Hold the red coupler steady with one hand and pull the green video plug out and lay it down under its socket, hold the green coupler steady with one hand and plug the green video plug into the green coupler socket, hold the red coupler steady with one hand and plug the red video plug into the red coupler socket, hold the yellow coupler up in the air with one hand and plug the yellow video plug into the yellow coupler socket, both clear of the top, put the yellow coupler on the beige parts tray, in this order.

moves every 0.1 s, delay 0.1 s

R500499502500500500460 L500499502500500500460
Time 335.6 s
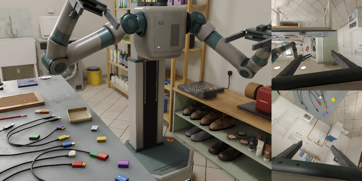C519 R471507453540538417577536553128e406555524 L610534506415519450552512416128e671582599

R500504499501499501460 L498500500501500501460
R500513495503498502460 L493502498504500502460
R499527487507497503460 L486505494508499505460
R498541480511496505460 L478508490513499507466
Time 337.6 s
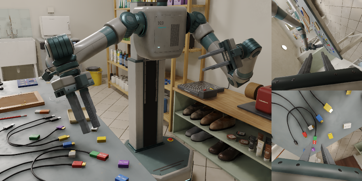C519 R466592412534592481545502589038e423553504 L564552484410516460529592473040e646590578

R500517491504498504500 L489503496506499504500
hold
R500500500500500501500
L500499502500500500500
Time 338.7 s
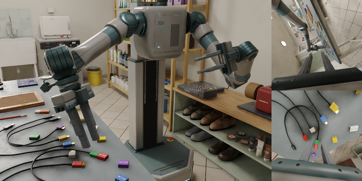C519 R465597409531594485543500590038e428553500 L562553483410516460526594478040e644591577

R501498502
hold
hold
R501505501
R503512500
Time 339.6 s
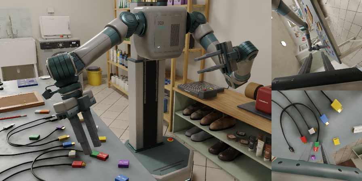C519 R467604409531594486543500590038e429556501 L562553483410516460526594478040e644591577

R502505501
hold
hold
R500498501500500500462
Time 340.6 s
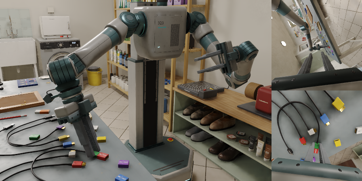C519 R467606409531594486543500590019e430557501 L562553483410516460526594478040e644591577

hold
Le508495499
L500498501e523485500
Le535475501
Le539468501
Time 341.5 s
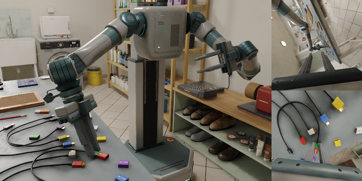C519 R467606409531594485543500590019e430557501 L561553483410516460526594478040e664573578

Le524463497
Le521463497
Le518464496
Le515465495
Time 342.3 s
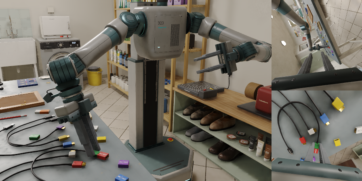C519 R467604409531594485543500590019e429556501 L560554482409515461524595482040e674553574

R490472517497492500500 L466511485517498510500e475506474
R486470523495488500500 L463512484519498510500e472507473
R486471528495485500500 L462512484520498510500
R486473529495484500500 L463512484520498511500
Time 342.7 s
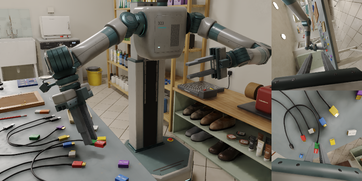C519 R463595415532593484532505594019e419552507 L547558476408513462512599504040e664555564

R489476529495483500500 L463512483520497511500
R492478528494483500500e478489518 L464513483520497511500
R496479526494483500500 L463512483519497510500
R500481525494484500500 L463512484519498510500
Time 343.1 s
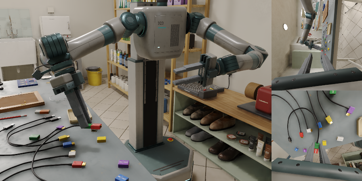C519 R459586424535592484512513598019e410547514 L534563469408510462498596529040e652559556

R504484523495484500500 L463512484520498511500
R508487522495484500500 L463513483520498511500
R513489521495483500500 L463513483520497511500
R517490520494483500500 L463512483519497510500
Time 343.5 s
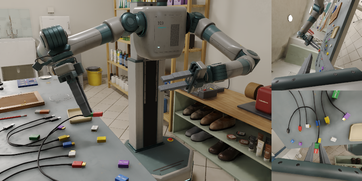C519 R462581433538591485489521597019e405543519 L518569462407506463483582555040e638563550

R520492518494483500500 L464512484520497510500
R523494517494484500500 L464512484520498510500
R525497516494485500500 L464512483520498511500
R526498515495487500500 L463512483519497511500
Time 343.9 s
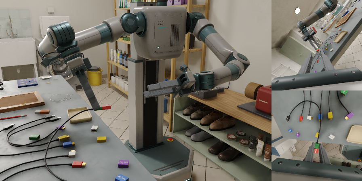C519 R469579438540590486472527592019e404543520 L506573456408504462473565571040e623566546

R525499514496490500500 L463512484519497511500
R522499512498493500500 L463511484519497510500
R518499510 L468510486517498509500
R512499507e506509496 L475508489514498507500
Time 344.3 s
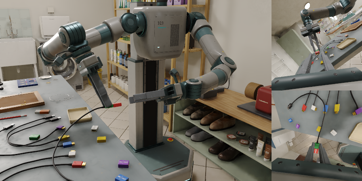C519 R477579443542590487461531587019e405545519 L492578450408501460464542583040e605569543

R507499505 L485505493509499504500
R504499503 L493501497504499502500
hold
hold
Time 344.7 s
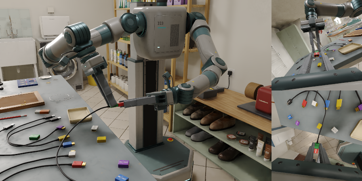C519 R480579444542590487460531587019e406547519 L487580447409500459461531587040e599569543

L501499502500500500461
hold
hold
R500498501
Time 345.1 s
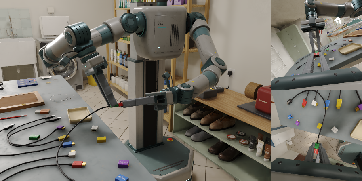C519 R480580444542590487460531587019e406547519 L487580447409500459461531587021e599569543

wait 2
R498498500
R495498499
R491498497
R487498495
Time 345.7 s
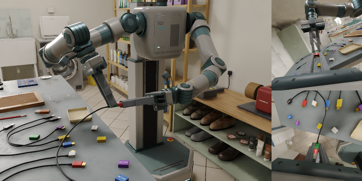C519 R479580443543590488460531586019e406547519 L486580447409500459461531587021e598569543

R484498494
R483498493
R486498495
R489499496
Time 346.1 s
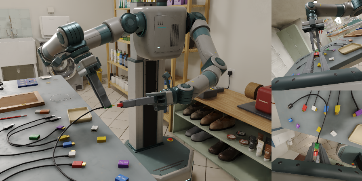C519 R473579441542590487461531587019e405545520 L487580447409500459461531587021e599569543

R492499498
hold
hold
hold
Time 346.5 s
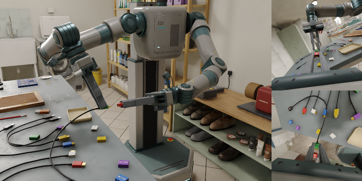C519 R471579440542590487460531587019e404544520 L487580447409500459461531587021e599569543

R497501495501503500500
R492505488502507500500
R486510477504512500500
R481514469505516500500
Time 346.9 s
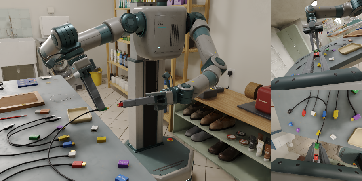C519 R469581435541590487467528590019e406545518 L487580447409500459461531587021e599569543

R480516465506518500500
R482516465506519501500
R486516469506520501500
R490516472506520501500
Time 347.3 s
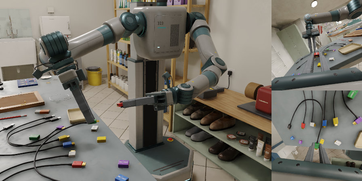C519 R462588422538591486489520597019e413548511 L487580447409500459461531587021e599569543

R495517477507520501500
R500517481507520501500
R505517485507520501500
R509516489506520501500
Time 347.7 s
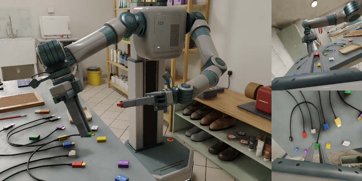C519 R461595414534593486514510599019e420551505 L487580447409500459461531587021e599569543

R513516492506520501500e520513489
R516517495506519501500e520514491
R515517498505516500500e517513492
R512516499504512500500
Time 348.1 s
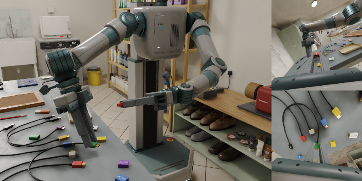C519 R466601412530594485537503593019e426556503 L487580447409500459461531587021e599569543

R507513500502507500500
R503509501501503500513
R501504502
hold
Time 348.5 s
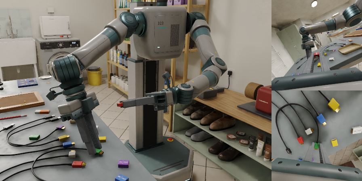C519 R468606411529595486542501591032e428558502 L487580447409500459461531587021e599569543

hold
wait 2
R500493502
R501487503499499500508
R503480508498495501500
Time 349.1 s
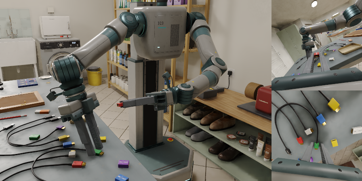C519 R468604412529595486542501591040e427557502 L487580447409500459461531587021e599569543

R505477514496490502500
R506476520495486502500
R508478524494483502500
R509479526493481502500
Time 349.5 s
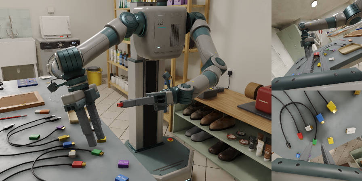C519 R470597416529595484530506595040e422554505 L487580447409500459461531587021e599569543

R510481527493480502500
R510480527493480502500e486495511
R509480527494481502500
R509481527494481503500
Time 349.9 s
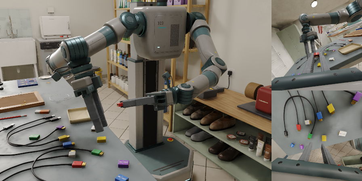C519 R473590426530594483506516598040e415552510 L487580447409500459461531587021e599569543

R509481527493481503500
R510480527493480502500
R509480526493481502500
R509481526494481502500
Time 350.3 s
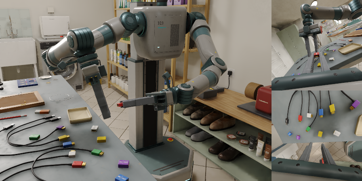C519 R477583436531593481478526594040e409547515 L487580447409500459461531587021e599569543

R510483525495483502500
R513490522496487502500
R515497517497491501500
R514501512
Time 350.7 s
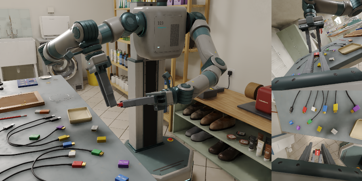C519 R480579443531593481463530588040e406543517 L487580447409500459461531587021e599569543

R511502508
hold
hold
hold
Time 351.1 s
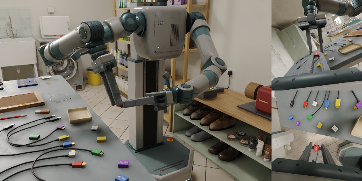C519 R484580445532593481460531586040e407544517 L487580447409500459461531587021e599569543

R501499501500500500460
hold
hold
hold
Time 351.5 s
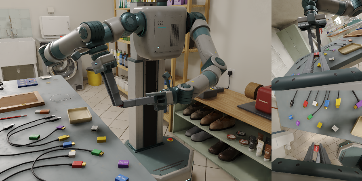C519 R484580445532593481460531586021e407545516 L487580447409500459461531587021e599569543

hold
hold
L500498502500500500519
hold
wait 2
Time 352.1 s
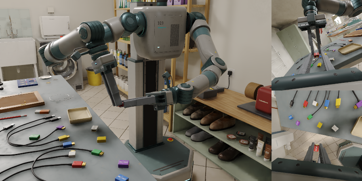C519 R484580445532593481460531586021e407545516 L487580447409500459461531587040e599569543

R498499500 L502499502
R493500497501501500500 L504499502
R490503490502505500500 L507499504
R491508482504510500500 L511498506
R494512475505515500500 L513498507
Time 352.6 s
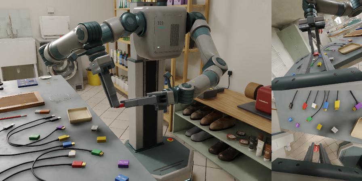C519 R481581442531593482465529589021e408545515 L489580448409500459461531587040e602569543

R497515471506519500500 L514498507
R499517470507521501500 L512499507
R500517470507521501500 L508499506
R500517470507521501500e532517478 L505499504
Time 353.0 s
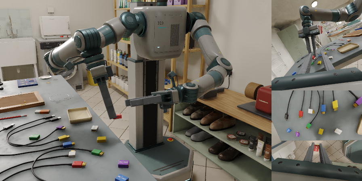C519 R480588431527595484488519597021e417551508 L493580449409500459461531587040e607570544

R499517470506521501500e532515479
R500518470507521501500
R500517469507521501500
R500517469507521501500
